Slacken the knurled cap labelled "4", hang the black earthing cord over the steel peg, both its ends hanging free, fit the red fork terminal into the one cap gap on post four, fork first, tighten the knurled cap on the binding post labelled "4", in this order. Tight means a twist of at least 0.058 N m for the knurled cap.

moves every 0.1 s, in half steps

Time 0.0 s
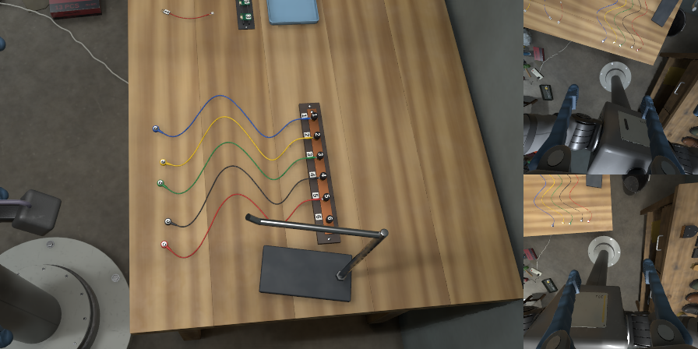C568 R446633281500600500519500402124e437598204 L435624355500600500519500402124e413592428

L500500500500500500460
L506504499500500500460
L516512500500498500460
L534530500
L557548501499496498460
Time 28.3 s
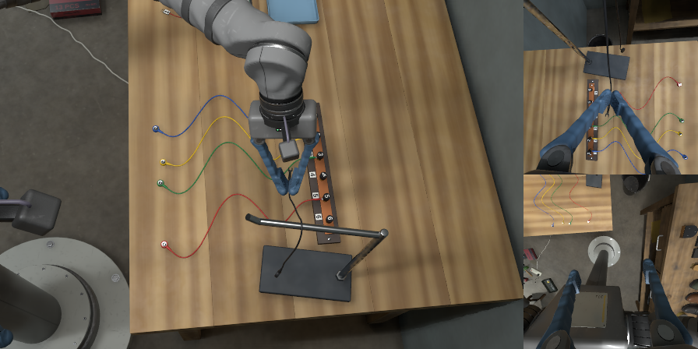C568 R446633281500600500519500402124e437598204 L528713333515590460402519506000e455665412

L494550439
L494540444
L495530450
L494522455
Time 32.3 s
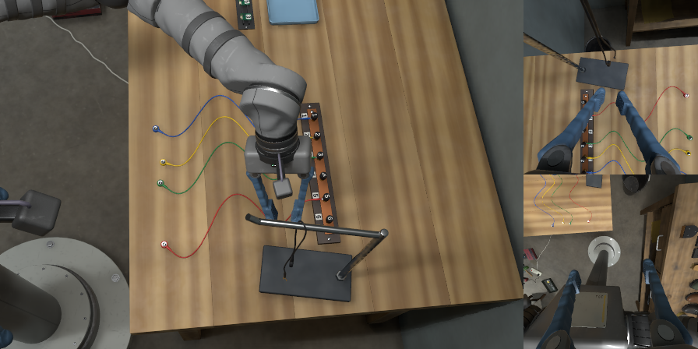C568 R446633281500600500519500402124e437598204 L527723323515590460402520507023e457671406

L524522585518552495500
L530532568526576493500
L532538546531592490500
L534540534534598488500
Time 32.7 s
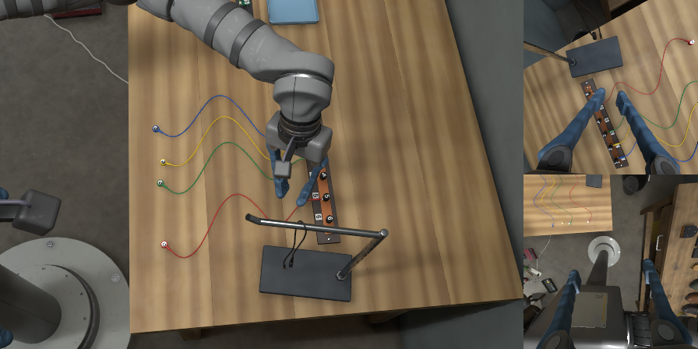C568 R446633281500600500519500402124e437598204 L533728336503595469417520552023e459666403

L534540525534600486500
L535542522535600485500
L536546519536600487500
L532552517533592489500
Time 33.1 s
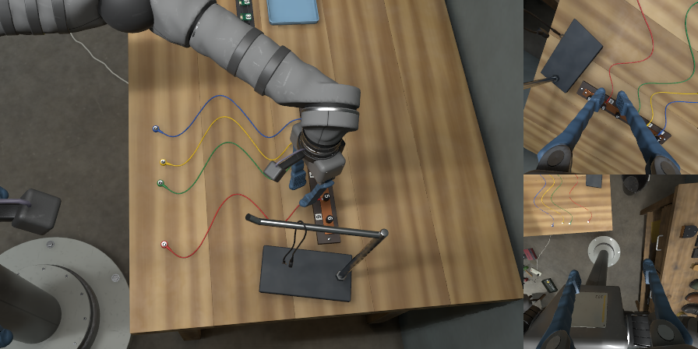C568 R446633281500600500519500402124e437598204 L538735339498599486455512588023e465661387

L527556512526574490500
L519560510519552492500
L510558506511530494500
L504552503
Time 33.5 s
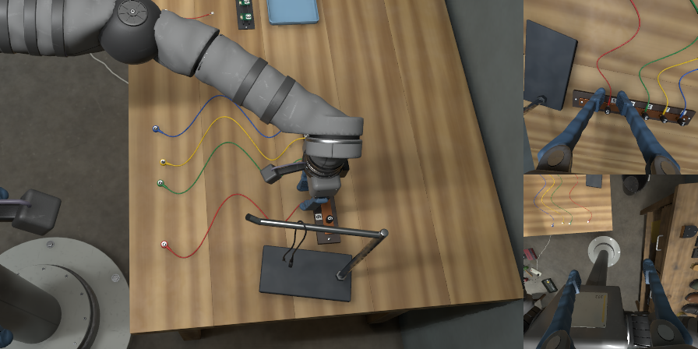C568 R446633281500600500519500402124e437598204 L541746341499600499490501600023e467664375

L503544501
L500536500
L502520499502500499500
L500508500
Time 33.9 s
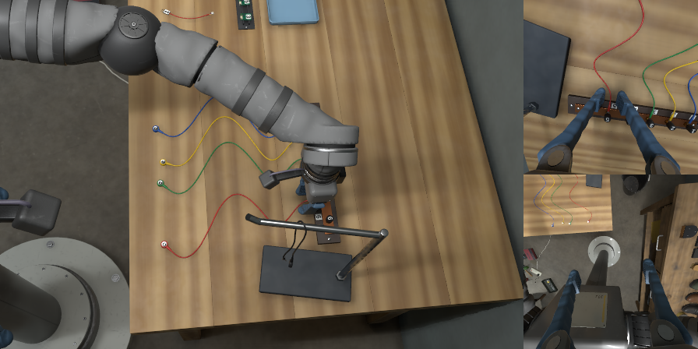C568 R446633281500600500519500402124e437598204 L542751341500600500491500600023e466667373

hold
hold
hold
L500500500500500500477
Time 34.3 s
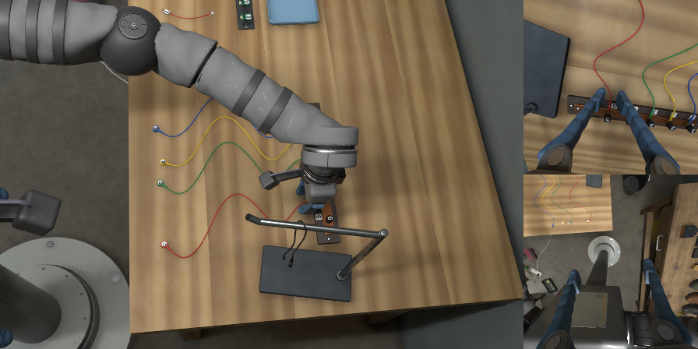C568 R446633281500600500519500402124e437598204 L542751341500600500491500600023e466667372

hold
hold
hold
hold
hold
